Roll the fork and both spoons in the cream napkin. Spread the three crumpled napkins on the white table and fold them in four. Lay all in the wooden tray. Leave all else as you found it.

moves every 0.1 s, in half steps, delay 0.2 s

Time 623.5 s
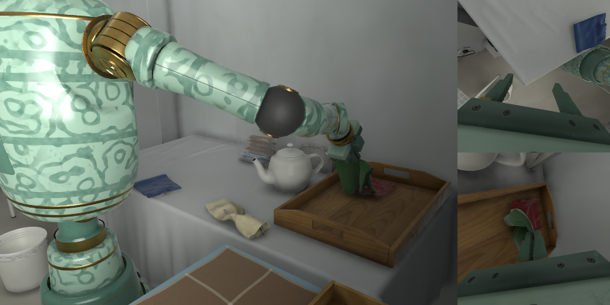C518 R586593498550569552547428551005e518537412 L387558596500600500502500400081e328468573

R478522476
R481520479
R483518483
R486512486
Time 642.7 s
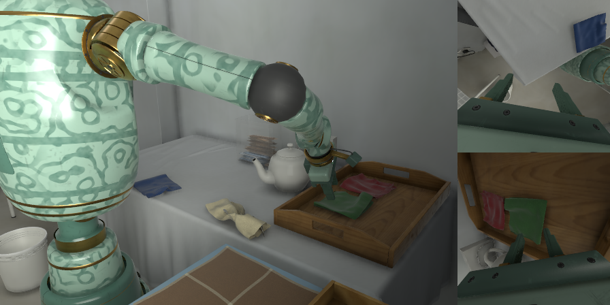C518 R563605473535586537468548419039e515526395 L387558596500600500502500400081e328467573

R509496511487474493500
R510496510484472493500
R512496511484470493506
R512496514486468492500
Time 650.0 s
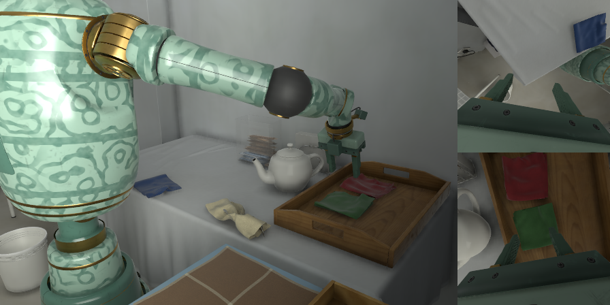C518 R574598486521595523573500431060e522529416 L387558596500600500502500400081e328467573

R473486482494500503500
R463482475494500506500
R451478470493500507500
R444476466492500509496
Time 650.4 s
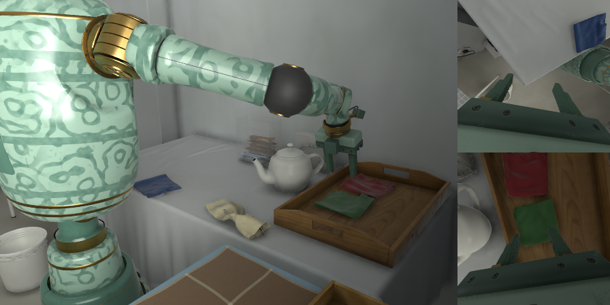C518 R571596484520596521573500431056e522528413 L387558596500600500502500400081e328467573

R441476466490500510500
R438478466490500510500
R438482469492500509500
R439488472492500509496
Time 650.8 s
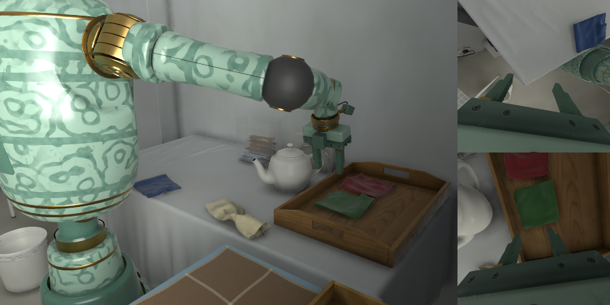C518 R560592477515598515573500431052e521523405 L387558596500600500502500400081e328467573

R434492479493500507500
R429496485493500507500
R421496490493502507500
R411496498496502507496
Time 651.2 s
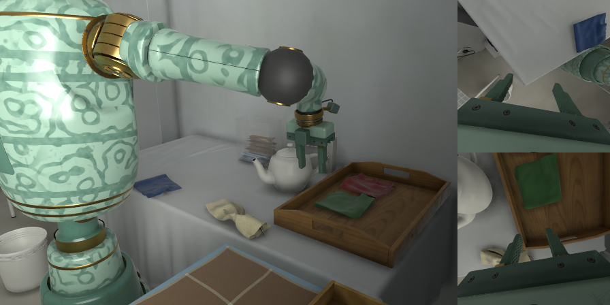C518 R547589472510599510573500431048e519520399 L387558596500600500502500400081e328467573

R404496505496502507500
R401498511494504506500
R403498518494504506500
R406498523496504504496
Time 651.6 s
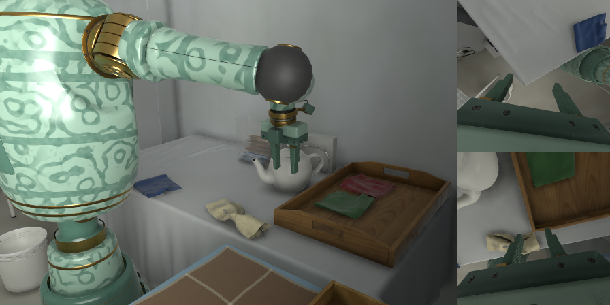C518 R529588471506600506572500430044e518519397 L387558596500600500502500400081e328467573

R413498530e515516548
R423498537497502503500
R433500544499502504500
R437502548499504504500
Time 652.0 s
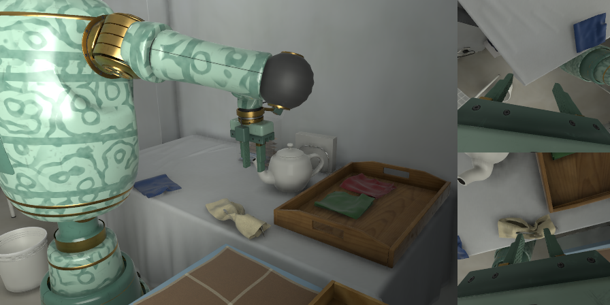C518 R509588476504600504570500428040e521523404 L387558596500600500502500400081e328468573

R436504552
R432506557499502501500
R429510560
R428512561500502500497
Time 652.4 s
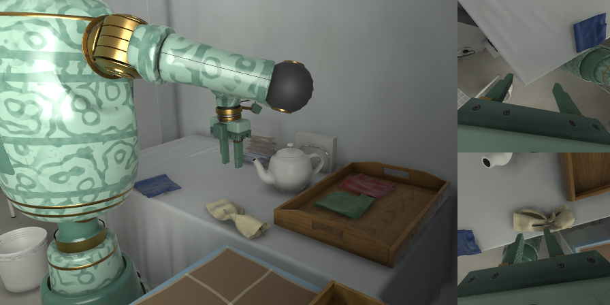C518 R495589486502600502568500427040e523528420 L387558596500600500502500400081e328468573

R426514562500502500497
R425514564500504503500
R425514564
R424518565501502501500e458526593
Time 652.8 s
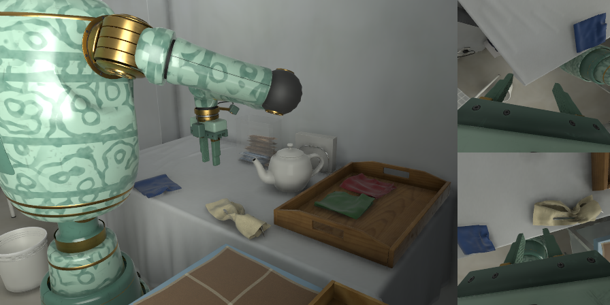C518 R480591499502600501567500426037e522533442 L387558596500600500502500400081e328468573

R426518565500502500500e452528587
R428518564
R431518561501502501500
R431518561
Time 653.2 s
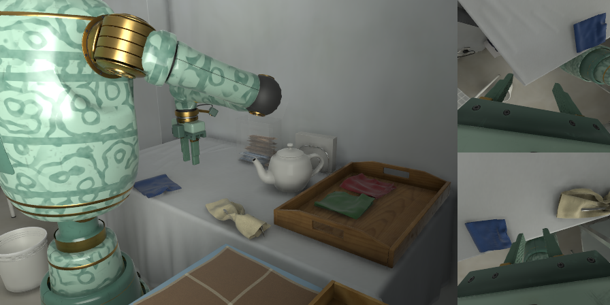C518 R464595514501600500565500424037e513538462 L387558596500600500502500400081e328467573

R433520558501502501500
R440518554
R444516549501502501500e443518542
R449516548501502501500e443518537
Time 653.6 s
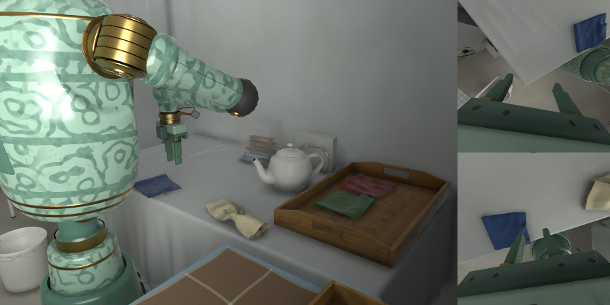C518 R449599527501600500564499423037e501541478 L387558596500600500502500400081e328467573

R454514542501502501500e448514531
R460514536
R468512530
R475510523501500501497
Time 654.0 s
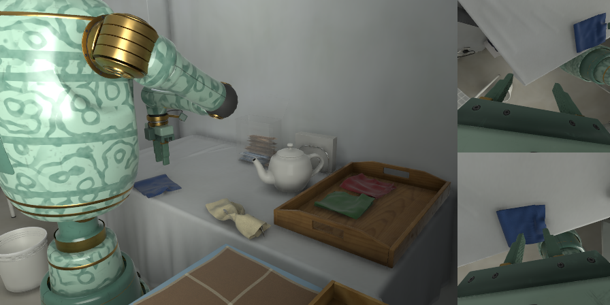C518 R438603537501600500563499422037e489544487 L387558596500600500502500400081e328467573

R482506516
R487502510
hold
hold
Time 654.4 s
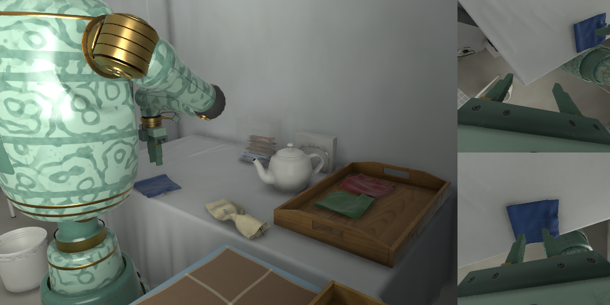C518 R432605542500600500563500422034e482545491 L387558596500600500502500400081e328467573

R503500500500502500500
hold
R500500500
hold
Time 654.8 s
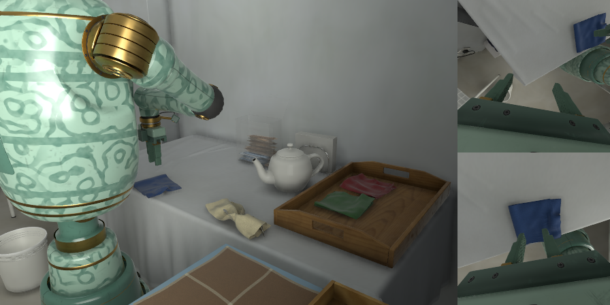C518 R432605543500600500562500422034e481545491 L387558596500600500502500400081e328467573

R494504503
R489510509499502499500
R481518517497504497500
R475524523497506497503
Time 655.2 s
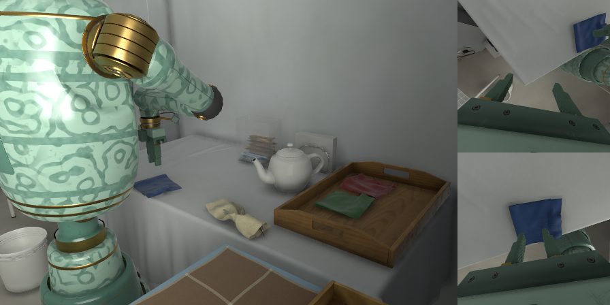C518 R431606544500600500562500422034e480546491 L387558596500600500502500400081e328467573

R474530525499506499500
R474532525499506499500
R479530519499506499500
R485528513
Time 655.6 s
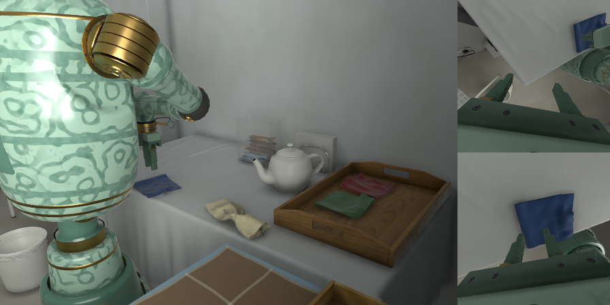C518 R426612549502600497559497419037e471547494 L387558596500600500502500400081e328467573

R493526507
R497524503501500499500
R500524500
R499524499
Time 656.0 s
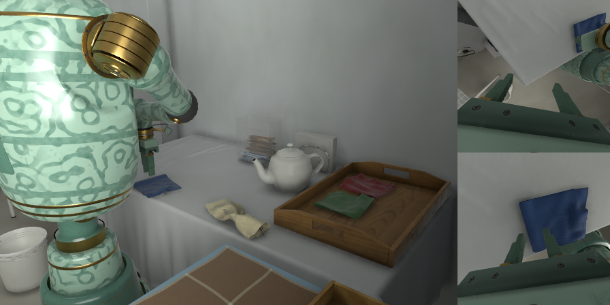C518 R424618551502600496557496418037e463548496 L387558596500600500502500400081e328467573

R499522499
R500518500
R500512500
R499508499
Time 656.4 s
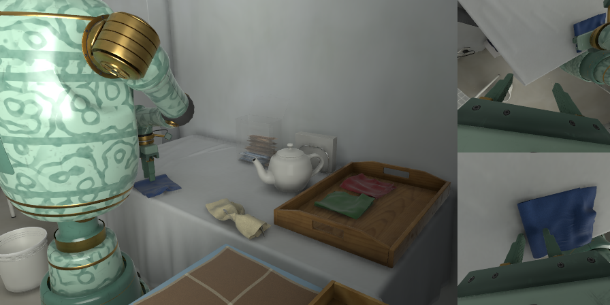C518 R424623551503600497557495418037e461550495 L387558596500600500502500400081e328467573

hold
hold
hold
R500500500500500500496
R500500500500500500493
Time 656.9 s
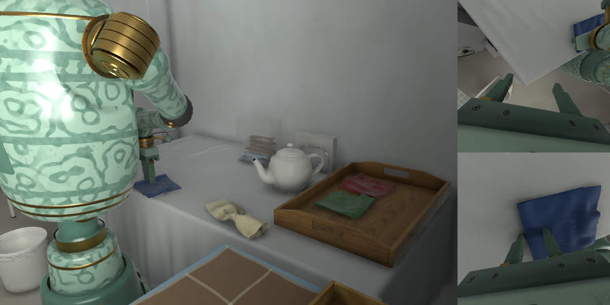C518 R423625551503600497557496418037e460551495 L387558596500600500502500400081e328467573

R500498500501500501500
R500498500501500501496
R500500500501500501500
R500500500501500501496
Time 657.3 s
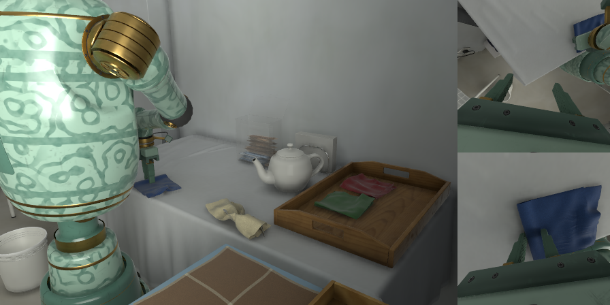C518 R423625551502600497557496418030e460551495 L387558596500600500502500400081e328467573

R500500500501500501500
R499498501501500501497
R497498500503500503500
R500500500504500501496
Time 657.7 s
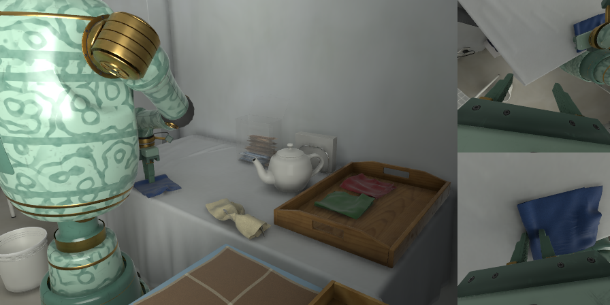C518 R423625551502600498557497418022e461551494 L387558596500600500502500400081e328467573

R501500499
R500500500500500500497
hold
R499498499501500501500
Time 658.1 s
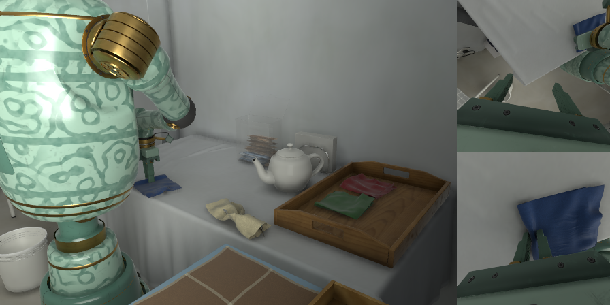C518 R423625552501600500557500418015e462552494 L387558596500600500502500400081e328467573

R501496499
R501494499
hold
hold
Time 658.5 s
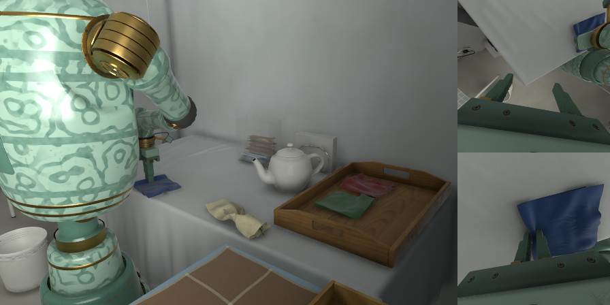C518 R423625552500600500557500418012e462552494 L387558596500600500502500400081e328467573

hold
R500498500500500500497
hold
hold
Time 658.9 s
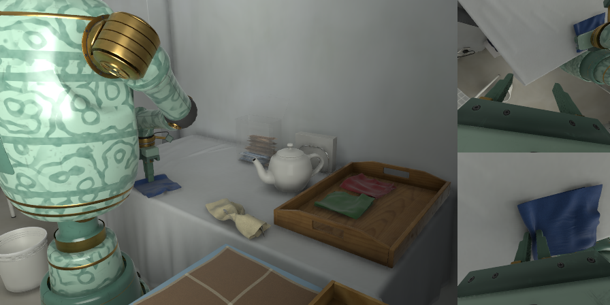C518 R423624552500600500557500418012e463552494 L387558596500600500502500400081e328467573

R500500500500500500497
hold
R499500499
hold
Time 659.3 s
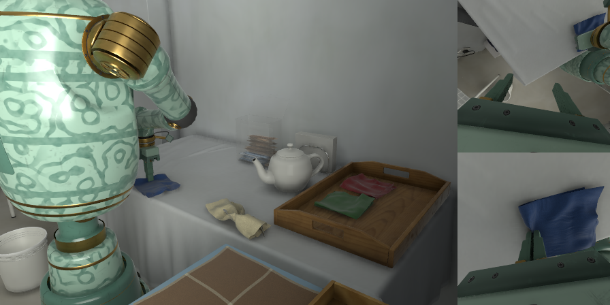C518 R423624552500600500557500418003e463551494 L387558596500600500502500400081e328467573

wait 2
R500498500499500499500
R501494499
R500490497497500497500
R500486497496500499500
R501482499494500497500
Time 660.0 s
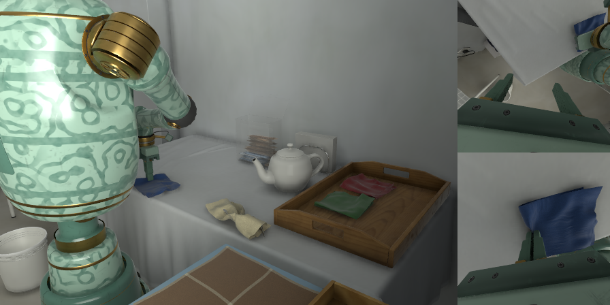C518 R423623552501600500557499418002e462551494 L387559596500600500502500400081e328467573

R503480497496500496500
R501480499496500496500
R501482499
R501480496496500499500
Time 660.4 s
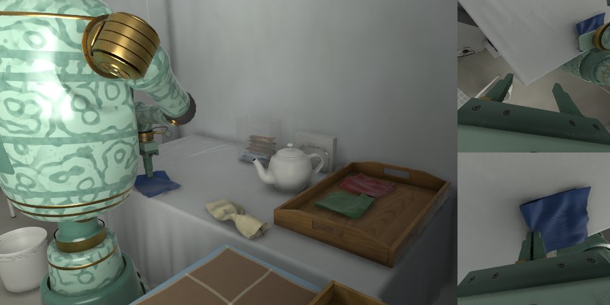C518 R423620551503600496557495418002e462549495 L387558596500600500502500400081e328467573

R503480494496500496500
R503478494
R504476493497500497500
R505474491496500499500
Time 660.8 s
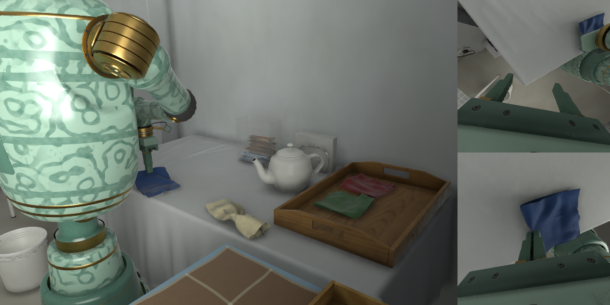C518 R424616551505600494557492418002e462548496 L387558596500600500502500400081e328467573

R504476493496500499500
R506480494
R504482493499500499500
R503486494
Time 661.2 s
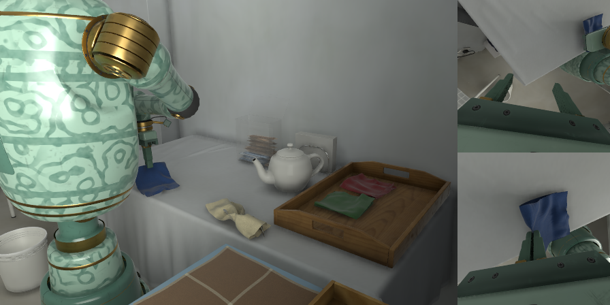C518 R425611549506599491557489418002e464546497 L387558596500600500502500400081e328467573

R500490497499500499500
hold
hold
hold
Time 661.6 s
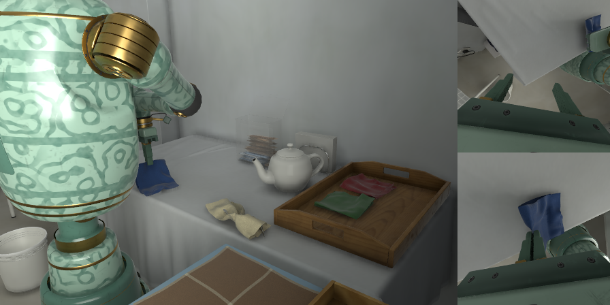C518 R425608548507599491557488418002e466544497 L387558596500600500502500400081e328467573

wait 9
R501496499
R503494497
R501490496
R501486496501500501500
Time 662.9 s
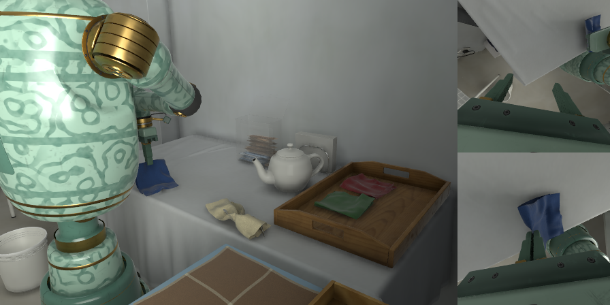C518 R425608548507599491557488418002e466544498 L387558596500600500502500400081e328467573

R503482494501498501500
R505480491501498501500
R505478491
R504476493501498501500
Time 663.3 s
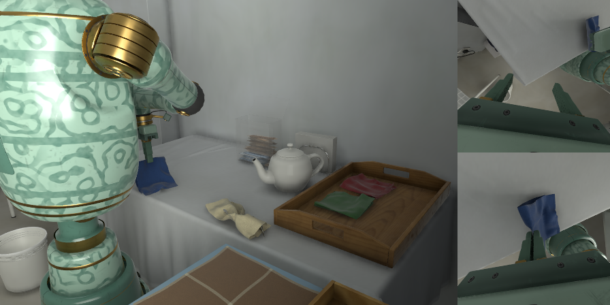C518 R426605548507599491557489419002e468543497 L387558596500600500502500400081e328467573

R504476493503498503500
R505476491
R505476491501500501500
R505476491501498501500
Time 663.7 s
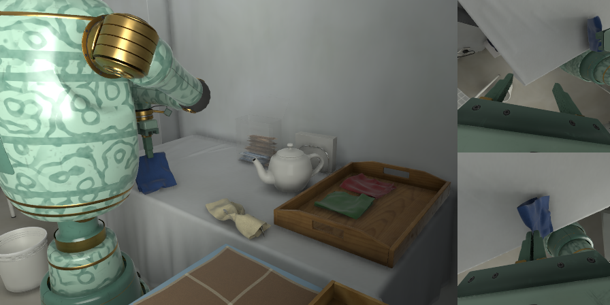C518 R427600546505600493558491419002e473541497 L387558596500600500502500400081e328467573

R504476493501498501500
R506478494501500501500
R504482493501500501500
R503486494501498501500
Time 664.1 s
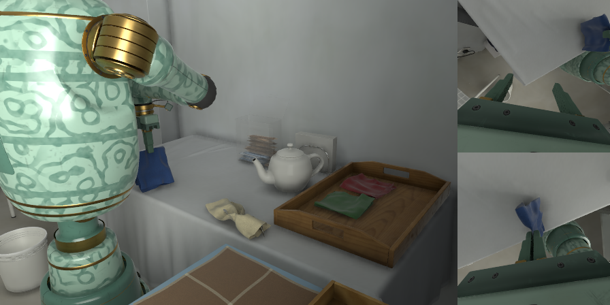C518 R428595544504600495559493420002e477539497 L387558596500600500502500400081e328468573

R501490496
R501492499
hold
hold
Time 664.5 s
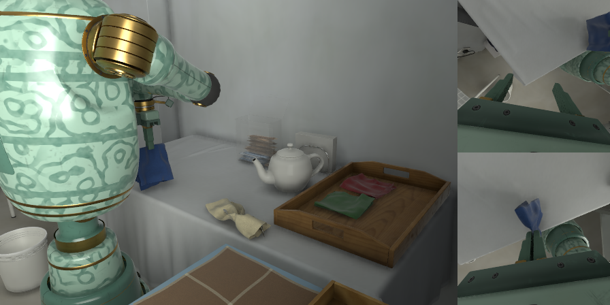C518 R429592543503600496560495420002e479538496 L387558596500600500502500400081e328467573

hold
hold
hold
hold
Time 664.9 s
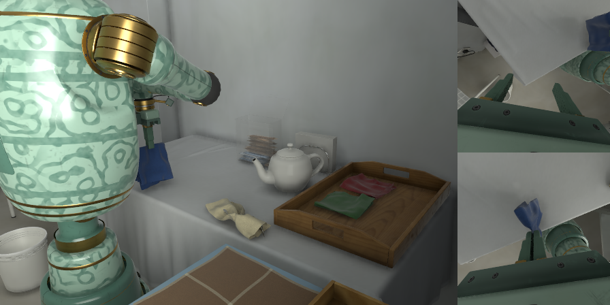C518 R429592543503600496560495420002e479537496 L387558596500600500502500400081e328467573

hold
R501492496
R504484493501500501500
R511474491
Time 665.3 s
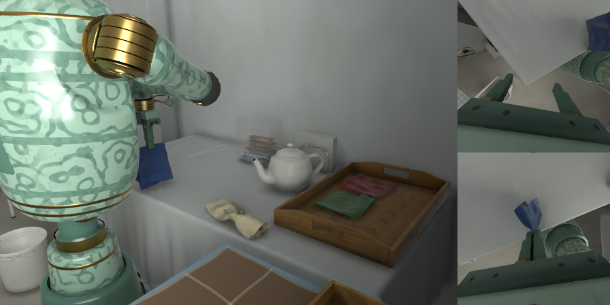C518 R429592543503600496560495420002e479537496 L387558596500600500502500400081e328467573

R515466487503498503500
R518460484503498503500
R521456481503498503500
R524456478501498501500
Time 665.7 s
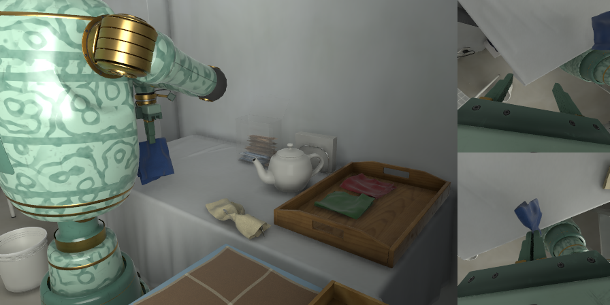C518 R431586541502600498560497420002e484534496 L387559596500600500502500400081e328467573

R525460477501498501500e534480485
R525466477501496501500
R526474475
R528482477
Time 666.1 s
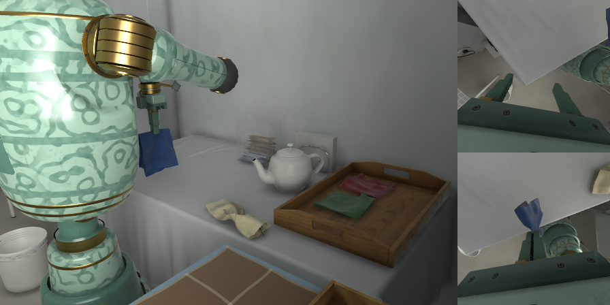C518 R436577537500600500562500421002e491529493 L387558596500600499502499400081e328467573

R529488475500498500500
R530492471
R535492467e533498471
R539492465499498499500e535498467
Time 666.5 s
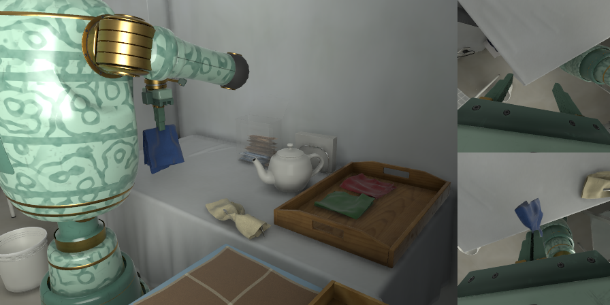C518 R442573531500600501563501422002e498526488 L387559596500600499502499400081e328467573

R540492464e535496464
R542492462
R544494459499498501500
R549494458
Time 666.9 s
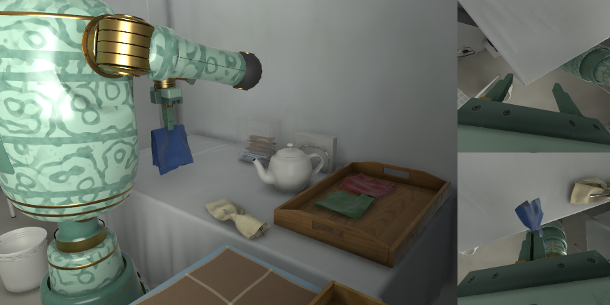C518 R450571524500600501564500423002e506525481 L387558596500600499502499400081e328467573

R549494455500498500500e537498444
R550494454e534500441
R553494454499498499500e533498437
R554494452e531498433
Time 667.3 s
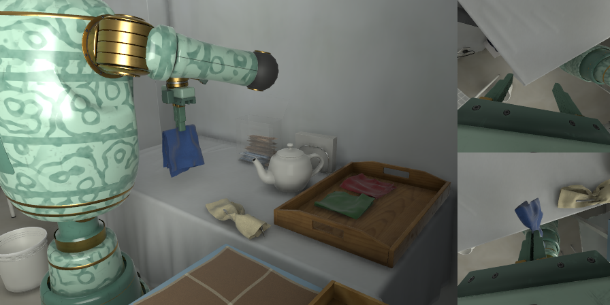C518 R461570515500600501565501424002e514525470 L387558596500600499502499400081e328467573

R554496452
R556498451499498499500
R558496451
R557496449500498500500
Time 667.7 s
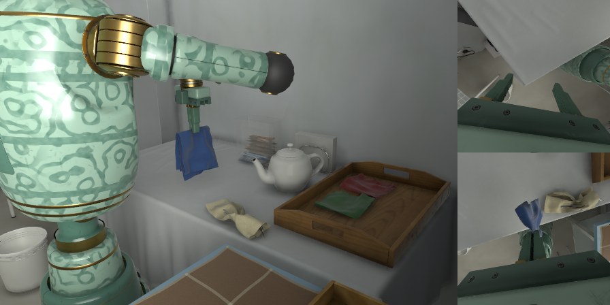C518 R472569505500600501566501425002e521525455 L387558596500600499502499400081e328468573

R557496449e511500416
R560496449497498500500e507500415
R558498451
R558498451500498500500
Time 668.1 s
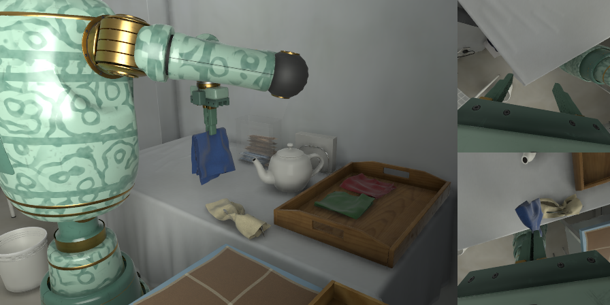C518 R485568494500600501567501426002e525524437 L387558596500600499502499400081e328468573

R558498451
R557498452499498499500
R557498452499498499500
R557498455
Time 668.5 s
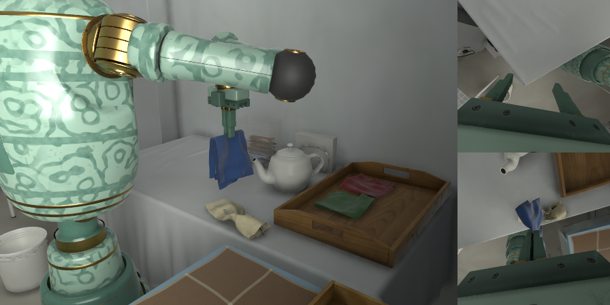C518 R497568483499600501568501427002e525522419 L387558596500600499502499400081e328467573

R556500456500498500500
R557500458
R561500459
R566500460499498499500
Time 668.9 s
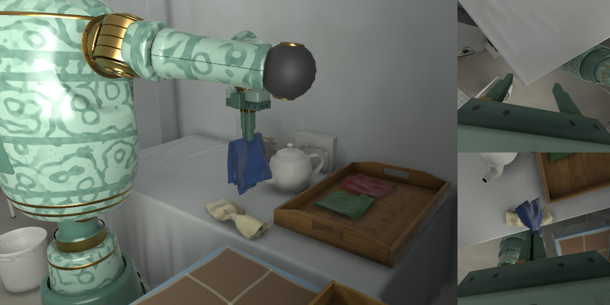C518 R509568474499600500569501428002e521518404 L387558596500600500502500400081e328467573

R570500465
R573502467501498499500
R576504467501496499500
R576502470
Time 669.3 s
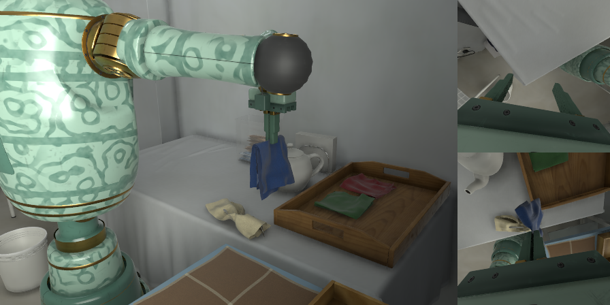C518 R524568466499600500570500429002e518515395 L387558596500600500502500400081e328467573

R577502471499498499500
R577504474499498499500
R573504476
R572504477501498499500
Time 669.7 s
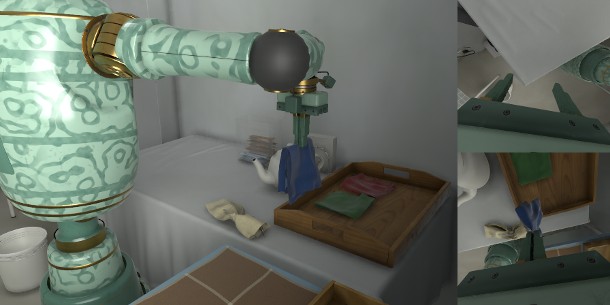C518 R540569459500600500572500430002e516513391 L387558596500600500502500400081e328467573

R566504477
R560504477
R555506478499500499500
R550508479
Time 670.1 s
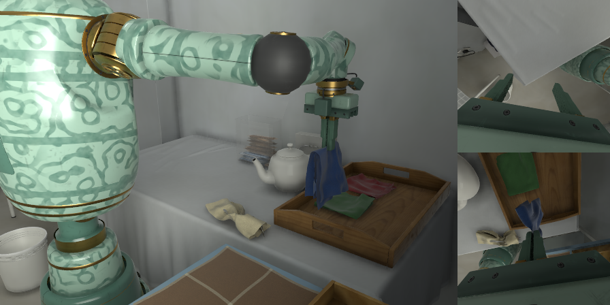C518 R555570454499600501572501431002e517514393 L387558596500600500502500400081e328467573

R548512479
R548518476
R545522476
R545526476
